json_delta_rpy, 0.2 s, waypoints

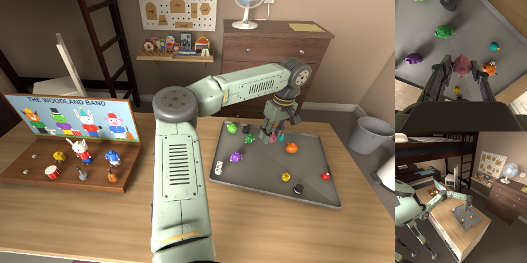R 773 -219 870, 0 0 -100, 40 -92 0, 42. Base. Head 5 42. Camera 239 7 1352, 74 6 -67, 9 -100 0

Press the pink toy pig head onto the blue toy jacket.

{"arm": {"position": {"x": -15.7, "y": 42.8, "z": 8.0}, "rotation": {"roll": 0.0, "pitch": 0.0, "yaw": 6.0}, "grip": 0.26}, "base": {"forward": -0.1, "left": -0.1, "turn_left": 0.0}, "head": {"pan": 0.1, "tilt": 0.0}}
